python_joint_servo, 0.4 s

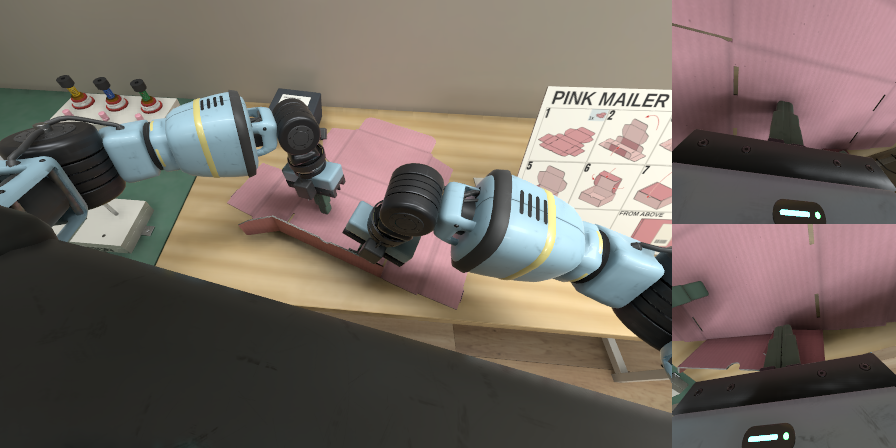R joints 88 17 -84 106 63 -81 99, 409 31 37, 6 23 -97, -20 -95 -24, 0. L joints 90 36 -82 92 80 -75 43, 508 138 15, -3 -22 -97, -19 -96 22, 0. Torso joints 431. Base. Head 16 58. Camera 164 18 527, 51 14 -85, 27 -96 0
right.servo_j([1.539, 0.299, -1.467, 1.845, 1.106, -1.410, 1.720])
right.gripper.move(0.000)
left.servo_j([1.575, 0.622, -1.428, 1.607, 1.388, -1.313, 0.751])
left.gripper.move(0.000)
torso.move(0.431)
base.move(0.000, 0.000, 0.000)
head.move(0.271, 1.014)

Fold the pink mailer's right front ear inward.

right.servo_j([1.565, 0.354, -1.421, 1.759, 1.182, -1.396, 1.572])
right.gripper.move(0.005)
left.servo_j([1.551, 0.613, -1.446, 1.581, 1.371, -1.295, 0.745])
torso.move(0.430)
